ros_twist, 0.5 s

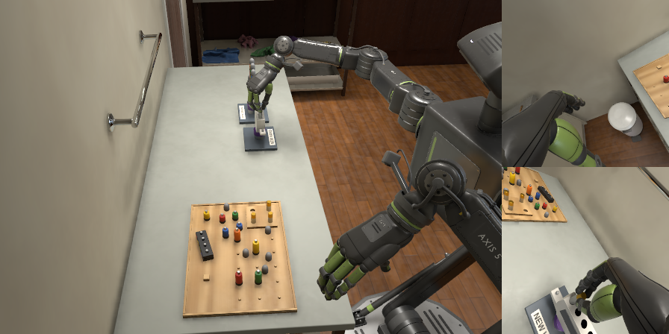R 355 -655 165, 1 -1 -100, 95 32 1, 4, tips 15 36 124, 24 54 125, 6 56 125, -10 43 56, -22 42 51. L 456 223 336, 0 0 -100, -100 0 0, 96, tips 15 12 123, 21 -106 124, 4 -106 125, -13 -107 122, -28 -104 102. Base. Camera 758 646 949, -21 -76 -61, -96 28 -1

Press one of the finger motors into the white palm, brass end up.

right_twist: {linear: {x: 0.000, y: -0.001, z: -0.011}, angular: {x: 0.00, y: 0.00, z: 0.00}}
right_gripper: {position: 0.000}
right_thumb: {thumb_x: 0.000, thumb_y: 0.000, thumb_z: 0.000}
right_index: {index_x: 0.000, index_y: 0.000, index_z: 0.000}
right_middle: {middle_x: 0.000, middle_y: 0.000, middle_z: 0.000}
right_ring: {ring_x: 0.000, ring_y: 0.000, ring_z: 0.000}
right_little: {little_x: 0.000, little_y: 0.000, little_z: 0.000}
left_twist: {linear: {x: 0.000, y: 0.000, z: 0.000}, angular: {x: 0.00, y: 0.00, z: 0.00}}
left_gripper: {position: 0.096}
left_thumb: {thumb_x: 0.000, thumb_y: 0.000, thumb_z: 0.000}
left_index: {index_x: 0.000, index_y: 0.000, index_z: 0.000}
left_middle: {middle_x: 0.000, middle_y: 0.000, middle_z: 0.000}
left_ring: {ring_x: 0.000, ring_y: 0.000, ring_z: 0.000}
left_little: {little_x: 0.000, little_y: 0.000, little_z: 0.000}
cmd_vel: {linear: {x: 0.000, y: 0.000}, angular: {z: 0.000}}
